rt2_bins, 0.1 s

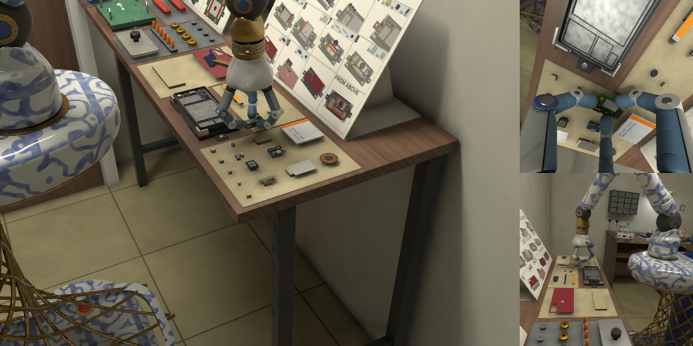R 453 -105 832, 1 -1 -100, 100 -1 1, 28, tips 0 -23 132, 20 11 132, -19 10 132. Base. Camera 36 -980 1436, 36 72 -60, 89 -45 -2

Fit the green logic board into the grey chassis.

0 122 142 129 128 129 130 230 128 128 128 128 128 128 128 128 128 128 128 128
